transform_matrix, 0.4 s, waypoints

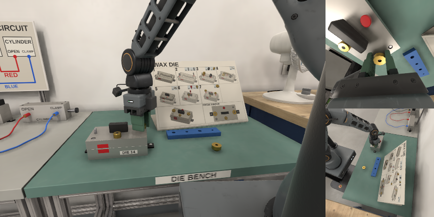R 372 293 80, 0 0 -100, 91 -41 0, 27. Base. Camera -90 234 276, 95 -2 -30, -2 -100 -1
matrix: 0.414 0.910 0.001 0.372 0.910 -0.414 -0.002 0.293 -0.001 0.002 -1.000 0.080; gripper: 0.027
base: 0.000 0.000 0.000

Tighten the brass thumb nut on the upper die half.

matrix: 0.579 0.816 0.001 0.372 0.816 -0.579 -0.002 0.293 -0.001 0.002 -1.000 0.080; gripper: 0.042
